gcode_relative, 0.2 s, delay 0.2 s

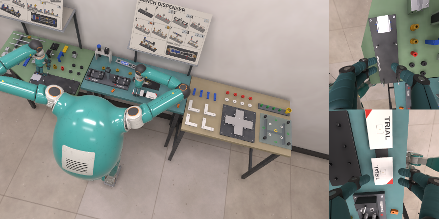R 409 -182 841, -2 1 -100, -100 0 2, 58, tips 0 -38 136, 12 37 137, -12 37 137. L 314 406 948, 1 0 -100, 98 -18 1, 30, tips 0 24 146, 12 -23 146, -12 -23 146. Base. Camera -600 -367 2462, 49 -1 -87, 21 -97 13

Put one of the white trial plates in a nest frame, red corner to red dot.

T1 G91 G1 X0.2 Y-0.4 Z-13.0 A0.0 B0.0 C0.3 S57.4
T2 G91 G1 X0.0 Y0.0 Z0.0 A0.0 B0.0 C0.0 S29.8
